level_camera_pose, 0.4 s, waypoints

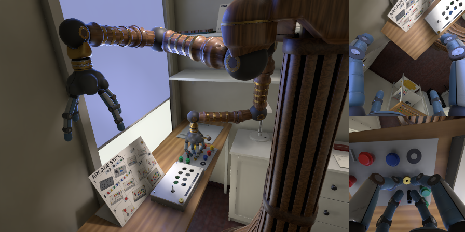R 86 811 1207, 0 100 0, -97 0 -25, 31, tips 0 -26 179, 25 0 179, 0 25 179, -25 0 179. L -289 272 636, 0 100 0, 47 0 88, 195, tips 0 110 179, 110 0 179, 0 -110 179, -110 0 179. Base. Camera 1722, -3 39 92, 100 7 0
R522703552500600500403500475031t500500500i500500500m500500500r500500500 L428568409500600500547500588195t500500500i500500500m500500500r500500500 B500500500

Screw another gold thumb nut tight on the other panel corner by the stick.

R522712552500600500403500474031m500501500
